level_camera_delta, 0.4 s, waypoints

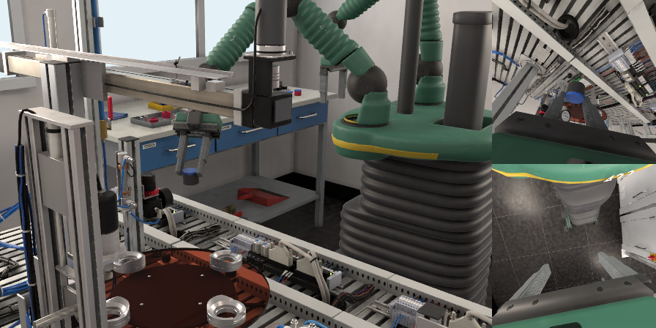R 309 356 1978, 0 100 0, -64 0 -77, 110. L -133 409 1286, -13 77 -63, 98 0 -20, 40. Base. Camera 569, 0 29 96, 100 0 0

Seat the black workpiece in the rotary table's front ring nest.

R500500500500500500500 L500500500500500500494 B429560529
